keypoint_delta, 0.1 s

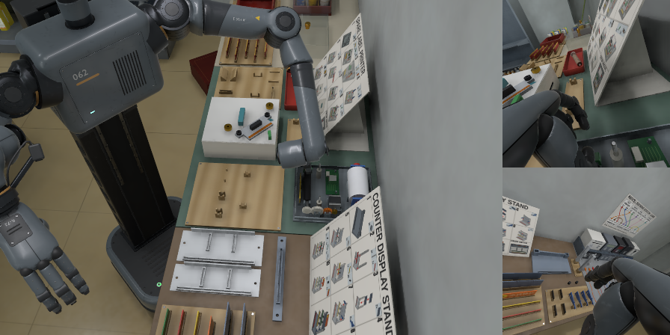R -348 648 331, 0 100 0, 65 0 -76, 96, tips 17 -13 122, 29 106 123, 6 107 125, -18 107 121. L 130 1072 893, 34 94 5, 17 -1 -99, 12, tips 17 -26 108, 26 -66 109, 6 -44 75, -13 -40 67. Base. Camera 1125, -4 77 64, 100 5 0

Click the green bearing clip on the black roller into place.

R500500500 L500508500499501505500500497t500500500i500500500m500500499r500500500
